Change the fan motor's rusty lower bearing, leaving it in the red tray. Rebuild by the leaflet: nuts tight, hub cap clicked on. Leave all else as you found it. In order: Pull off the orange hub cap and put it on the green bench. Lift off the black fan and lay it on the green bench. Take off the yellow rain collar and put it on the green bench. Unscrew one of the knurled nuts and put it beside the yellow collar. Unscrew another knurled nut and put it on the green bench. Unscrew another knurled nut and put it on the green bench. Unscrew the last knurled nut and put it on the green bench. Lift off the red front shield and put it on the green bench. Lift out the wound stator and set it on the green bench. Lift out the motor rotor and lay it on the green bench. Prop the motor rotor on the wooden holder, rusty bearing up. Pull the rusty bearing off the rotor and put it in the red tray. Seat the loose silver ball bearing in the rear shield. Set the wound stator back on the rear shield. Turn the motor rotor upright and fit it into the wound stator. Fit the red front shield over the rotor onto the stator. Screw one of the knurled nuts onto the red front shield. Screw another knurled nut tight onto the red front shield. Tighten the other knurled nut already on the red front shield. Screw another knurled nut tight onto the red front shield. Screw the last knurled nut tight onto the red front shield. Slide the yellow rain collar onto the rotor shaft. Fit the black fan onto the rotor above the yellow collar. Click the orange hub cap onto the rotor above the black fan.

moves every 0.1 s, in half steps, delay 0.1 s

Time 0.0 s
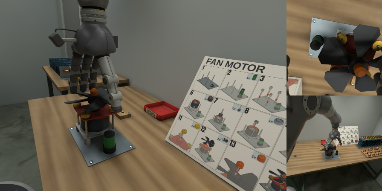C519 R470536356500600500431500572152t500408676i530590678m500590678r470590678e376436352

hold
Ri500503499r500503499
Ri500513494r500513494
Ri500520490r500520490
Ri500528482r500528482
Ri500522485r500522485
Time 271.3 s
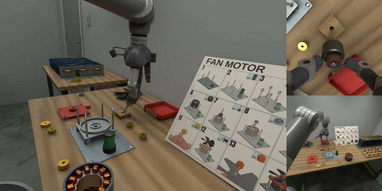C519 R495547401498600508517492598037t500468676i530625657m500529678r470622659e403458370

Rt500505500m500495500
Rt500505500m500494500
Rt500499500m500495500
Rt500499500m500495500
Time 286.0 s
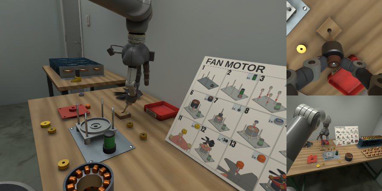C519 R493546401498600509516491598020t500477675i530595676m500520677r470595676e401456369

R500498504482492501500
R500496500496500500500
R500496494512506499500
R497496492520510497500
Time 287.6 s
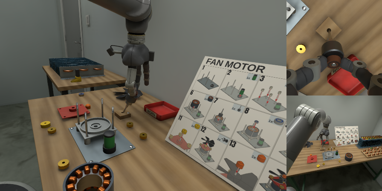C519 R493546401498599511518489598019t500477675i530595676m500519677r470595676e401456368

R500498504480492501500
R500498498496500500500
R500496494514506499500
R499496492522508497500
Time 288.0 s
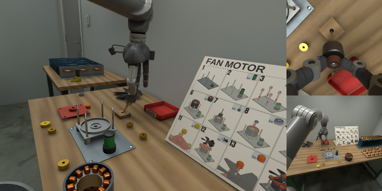C519 R493546401497600508517492598019t500477675i530595676m500519677r470595676e402457370

R500496496520508497500
R498496502504502500500
R500496506488494501500
R501498508478490503500
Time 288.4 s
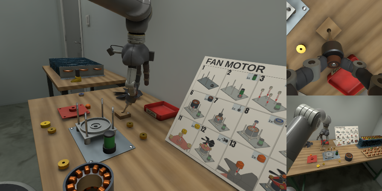C519 R493546401498599512518489598019t500477675i530595676m500519677r470595676e401456368

R500498504480492503500
R500498500496500500500
R500496494514506497500
R497494492522510497500
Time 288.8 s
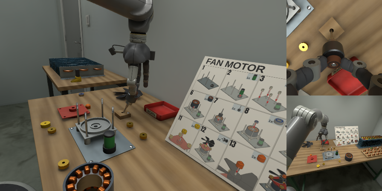C519 R493546402498600508517492598019t500477675i530595676m500519677r470595676e401457370

R498496494520508497500
R500496502504500500500
R500496506486494503500
R501498508478490503500
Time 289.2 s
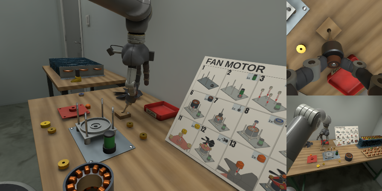C519 R493546401498599511518489598019t500477675i530595676m500519677r470595676e401457368

R500498504480492501500
R500496498496500500500
R500496496514506497500
R499496492522510497500
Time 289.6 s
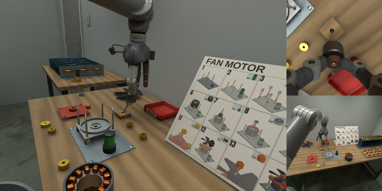C519 R493546401498599510518490598019t500477675i530595676m500519677r470595676e401457370

R498496496522510497500
R498496502506502500500
R500496504486492503500
R503498510478488503500
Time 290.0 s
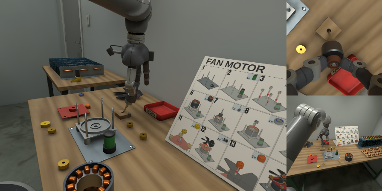C519 R493545401498599512518489598019t500477675i530595676m500519677r470595676e401456368

R500498506478490501500
R498496498496500500500
R498496496514508497500
R499496492522510497500
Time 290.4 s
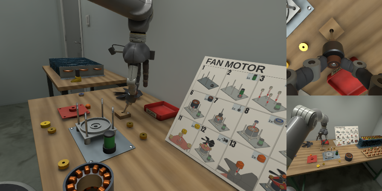C519 R493546401498600508517492598019t500477675i530595676m500519677r470595676e401457370

R500496496522508497500e493494454
R500496502504502500500
R500496504486494503500
R501498510478490503500
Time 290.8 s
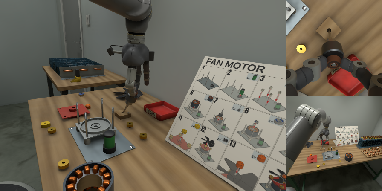C519 R493545401498599511518489598019t500477675i530595676m500519677r470595676e401457368

R500498504478490501500
R500496498496498500500
R500496496512506497500
R500496494512506497500
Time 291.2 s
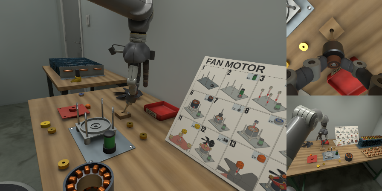C519 R493546401498600507516493598019t500477675i530595676m500519677r470595676e402457370

R498496500506502500500
hold
hold
hold
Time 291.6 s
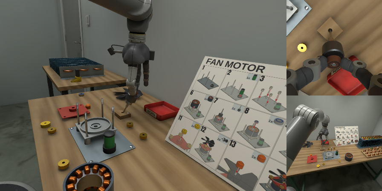C519 R493546401498600510517491598019t500477675i530595676m500519677r470595676e401457369

R500496500
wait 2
R498498500504502500500
R498498498514506499500
R500498496520508497500
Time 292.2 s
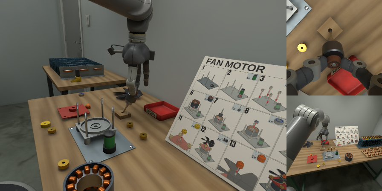C519 R493546401498599514519487597019t500477675i530595676m500519677r470595676e401456366

R500496498504502498500
R500496506484494503500
R501496512474488504500
R500498504476488504500
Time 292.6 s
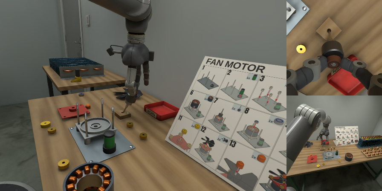C519 R493546402498599510517491598019t500477675i530595676m500519677r470595676e402457370

R500496498496498500500
R500496494516508497500
R499496490526512496500
R500496496526512496500
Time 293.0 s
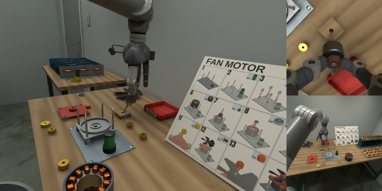C519 R493546401498599511518490598019t500477675i530595676m500519677r470595676e401456366

R500496502504502500500
R498496506482492501500
R501498510474488502500
R500496504474488504500
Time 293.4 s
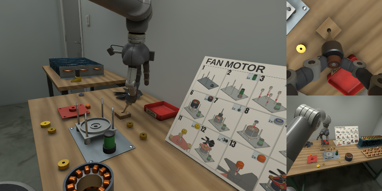C519 R493546402498600507516493599019t500477675i530595676m500519677r470595676e401457370

R500496498494498500500
R500496496518508497500
R497496490528514496500
R500496494526512496500
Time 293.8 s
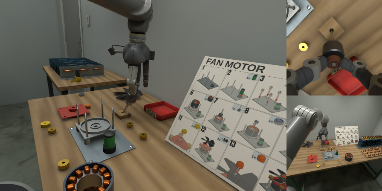C519 R493546401498599511518490598019t500477675i530595676m500519677r470595676e401456367

R500496502506502500500
R500496506484492503500
R501498510472488504500
R500498506472488504500
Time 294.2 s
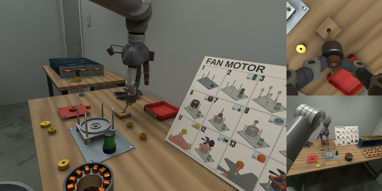C519 R493546402497600507516494599019t500477675i530595677m500519677r470595676e402457370

R500496500494498500500t500537480m500447463
R500496494518508497500
R497494490530512496500
R498496494528512496500
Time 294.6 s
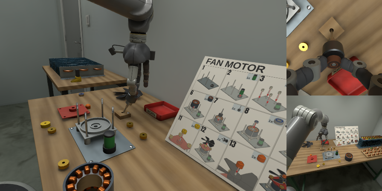C519 R493546401498599511518490598019t500477675i530595676m500520677r470595676e401456367

R500498502506502500500
R500496506482492503500
R501496510470488504500
R500496506472488502500
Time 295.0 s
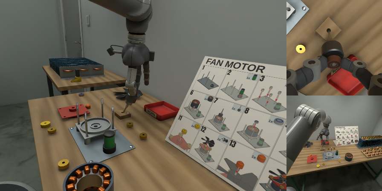C519 R493546401497599510517491598019t500477675i530595677m500520677r470595676e402457371

R500496500494498500500
R500498494518508499500e493494460
R497496490530514496500
R498496494530512496500
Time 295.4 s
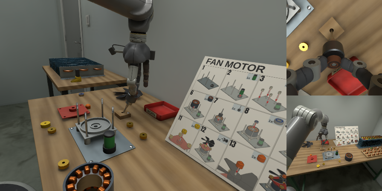C519 R493546401498599511518490598019t500477675i530595676m500520677r470595676e401456366

R498496502506502498500
R500496506482492501500
R501496512470486504500
R500496506470488504500
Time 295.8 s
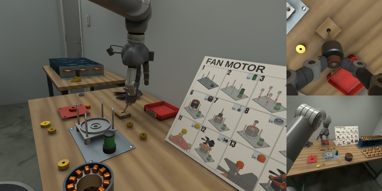C519 R493545402498599510517491598019t500477675i530595677m500520677r470595676e402457370

R502496498494498500500
R500496494520508497500
R497496488532514496500
R498496496530514496500
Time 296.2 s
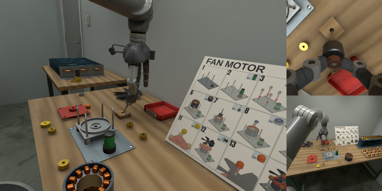C519 R493545401499599514519486597019t500477675i530595677m500520677r470595676e401456366

R500496502506502500500
R500496506480490503500
R501498512468486504500
R500498506470488504500
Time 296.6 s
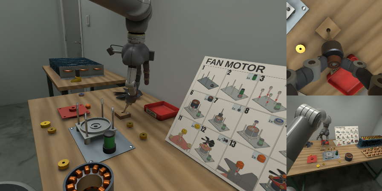C519 R493545402498599510517491598019t500477675i530595677m500520677r470595676e402457370

R500496498494498500500
R500496494520508497500
R499494488532514496500
R500496494530514496500
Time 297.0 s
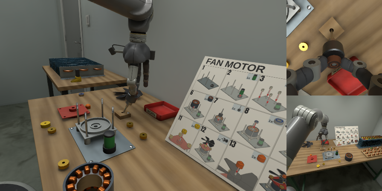C519 R493545401499599514519486597019t500477675i530595676m500520677r470595676e401456366

R498498502506504500500
R498496506480490503500
R501496512468484504500
R500498506468486504500
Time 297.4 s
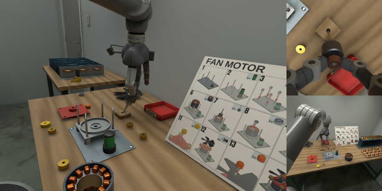C519 R493545402497600507515494599019t500477675i530595677m500520677r470595676e402457371

R500496498494498500500
R500496494522510497500
R499494488534516494500
R500496496532514496500
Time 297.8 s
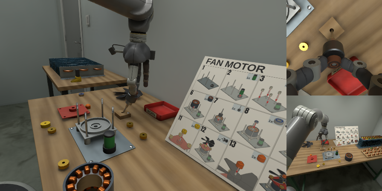C519 R493545401498599511518489598019t500477675i530595677m500520677r470595676e400456366

R498496504506502500500
R500496506478490503500
R501498512466484504500
R500498506468486504500
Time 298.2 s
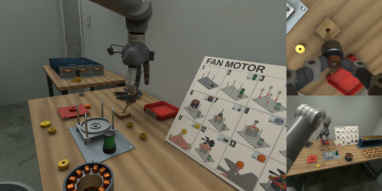C519 R493545402498599510517491598019t500477675i530595677m500520677r470595676e402457371

R500496496494498500500
R500496494518510497500e491492458
R499494492518508497500
hold
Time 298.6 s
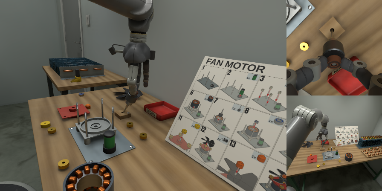C519 R493545401498600509517492598019t500477675i530595677m500520677r470595676e402457368

R498496506502500500500
hold
hold
R500498500
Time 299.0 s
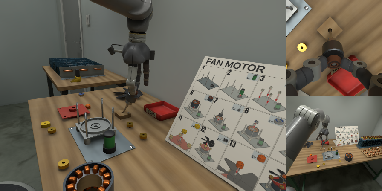C519 R493545401498599510517490598019t500477675i530595677m500520677r470595676e401457368

hold
hold
R500498500
R500500500
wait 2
